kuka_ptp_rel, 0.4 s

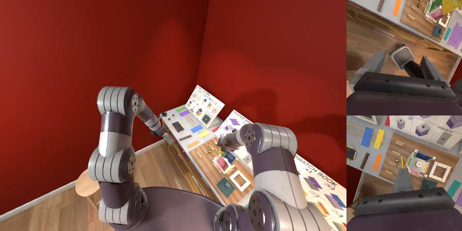R joints 4 4 62 87 101 -6 92, 476 -243 276, 42 -13 -90, -31 -95 -1, 1. L joints 6 24 14 111 42 39 101, 430 135 345, 5 -41 -91, -63 -72 29, 94. Torso joints 889. Base. Camera 23 14 968, 70 12 -71, 18 -98 0

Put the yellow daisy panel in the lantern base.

R: PTP_REL {A1 4.96, A2 -8.86, A3 9.98, A4 -3.87, A5 0.76, A6 -5.92, A7 8.77}
R: GRIP(0.0)
L: PTP_REL {A1 -0.01, A2 0.09, A3 -0.03, A4 -0.09, A5 -0.04, A6 0.03, A7 0.06}
